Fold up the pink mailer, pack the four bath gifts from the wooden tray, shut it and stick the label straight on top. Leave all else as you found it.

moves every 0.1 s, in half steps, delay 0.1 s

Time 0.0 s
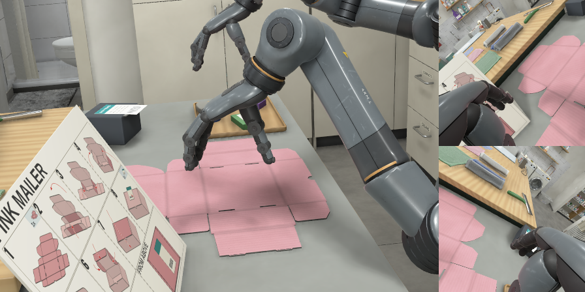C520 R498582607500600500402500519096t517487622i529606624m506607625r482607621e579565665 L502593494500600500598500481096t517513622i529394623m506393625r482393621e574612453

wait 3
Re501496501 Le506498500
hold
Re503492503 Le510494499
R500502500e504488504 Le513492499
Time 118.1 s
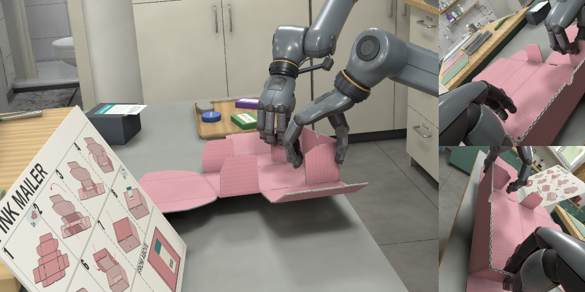C520 R527621585493600499459497409000t515537624i524549622m506556625r487549621e590540673 L541610529500600500599500484056t516490623i527417625m506417625r484417621e632577467

L515492484500450500500t507494500
L515494484501450501500
L513496482501450501500t506498499
L513496482500450500500t506500499e513510546
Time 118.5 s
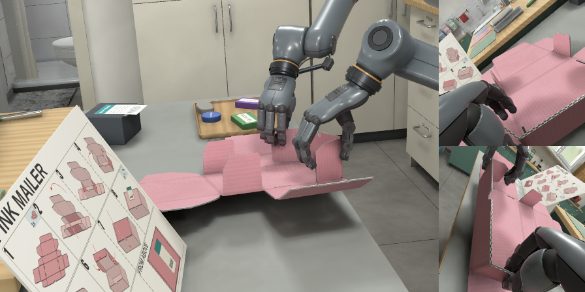C520 R527621585493600499459496409000t516538624i524550623m506555624r487549621e589540673 L545608525500600500598500519051t518485624i527417625m506417625r484417621e639579477

L513496482500450500500t503500499e508508544
Ri500494498 L513496479500450500500t502501500r500503500e510508546
L513498479500454500500t500501500r500504500e508506544
L508498488500470500500t499501500e505504528
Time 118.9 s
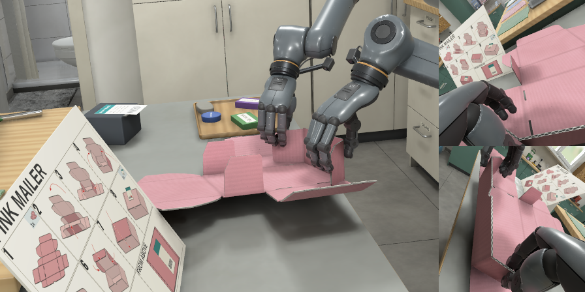C520 R528621585493600499459497409000t518539624i524552624m506554624r487549621e590540673 L548607521500600500584500554053t522487623i527417625m506417625r484414621e642581486

Rt509532484i499492496m500482488 Lt498501500r500504500
L500500497t498501500
Lt497500500r500504500
Lr500504500
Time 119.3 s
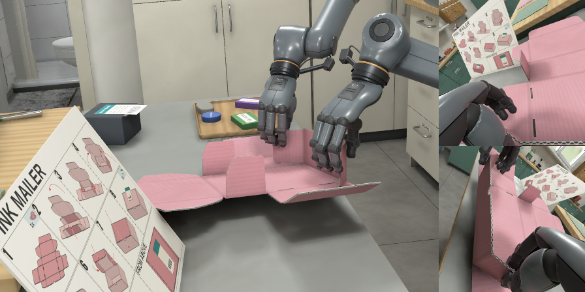C520 R528621585493600499458497409000t519539624i524553623m506553623r487549621e590541673 L549607519500600500577500564055t520489623i527417625m506417625r484416621e643582490

Lt498500500
Lr500504500
Rt507532484 Lt499500500
hold
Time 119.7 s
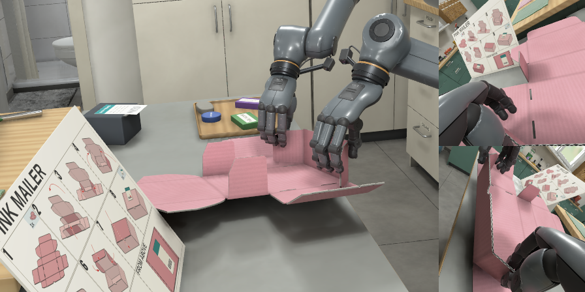C520 R528621585493600500458497409000t519539624i524553623m506553623r487549621e590541673 L549607519500600500577500564056t517490623i527417625m506417625r484417621e643582490

R503500503 L500502508500502500500
R507500507 L498504521501506499500
R512500510 L498504530503508500500t500498500
R515500510 L497506532504510499500t502498501
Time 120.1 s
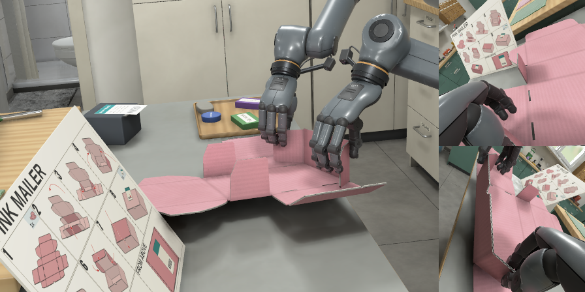C520 R528621586493600500458497409000t518539624i524553623m506553623r487549621e590540674 L549608521500600500578500562057t515491623i527417625m506417625r484417621e642582490

R517500512 L493508528506510500500t503497501
R517498509499502499500 L487514518508508500500t505497501
R515498508i499494498 L481518506510506499500t505498500i500501500r500502500
R515500508 L480518496509504497500t504495500i500503500m500502500r500501500
